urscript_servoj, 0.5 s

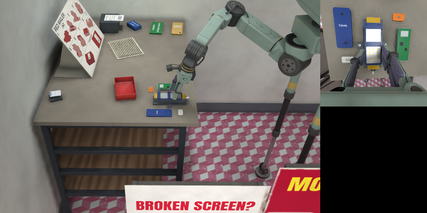R joints 54 110 -89 108 -89 81 64, 764 -12 55, 28 -12 -95, -14 -99 9, 43. Torso joints 570. Base. Camera 1027 1230 1034, -12 -76 -64, -99 14 1
servoj([0.9354, 1.9162, -1.5574, 1.8883, -1.5487, 1.4148, 1.1103])
rq_move(163)
set_torso([0.570])
set_base([0.000, 0.000, 0.0000])

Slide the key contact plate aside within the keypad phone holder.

servoj([0.9346, 1.9136, -1.5599, 1.8881, -1.5504, 1.4136, 1.1102])
rq_move(171)
